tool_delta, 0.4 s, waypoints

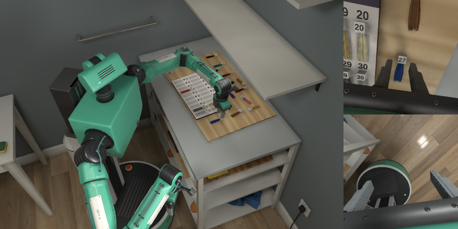R -80 1285 670, 1 100 -1, -29 -1 -96, 110. L 184 1333 1221, -1 100 0, 39 0 -92, 32. Base. Camera 1389, -5 73 68, 100 7 0

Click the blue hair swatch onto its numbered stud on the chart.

R500500500 L502503501500500500500 B500500500
